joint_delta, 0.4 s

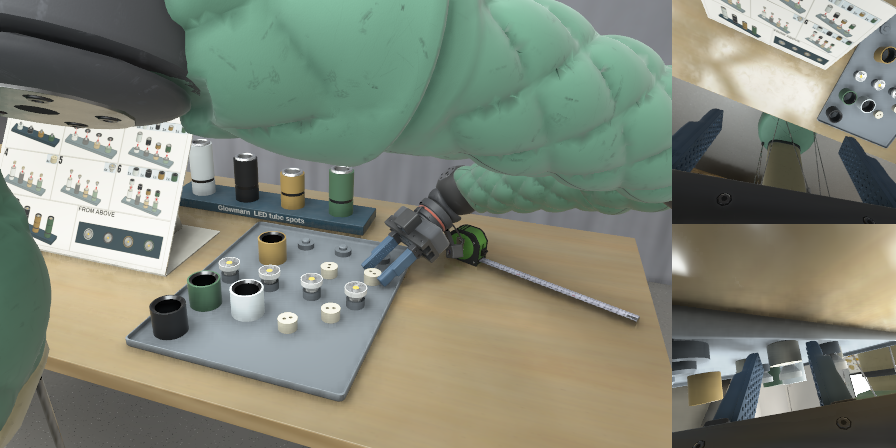R joints 64 54 -90 81 132 -83 65, 697 -339 23, -51 64 -58, -78 -62 0, 42. L joints 108 50 -88 122 -73 97 -107, 618 172 482, 0 0 -100, 0 -100 0, 110. Torso joints 814. Camera -150 -400 511, 89 14 -43, 16 -99 1

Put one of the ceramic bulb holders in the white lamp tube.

R563535450624296617628500 L499501500501499499500500 T501
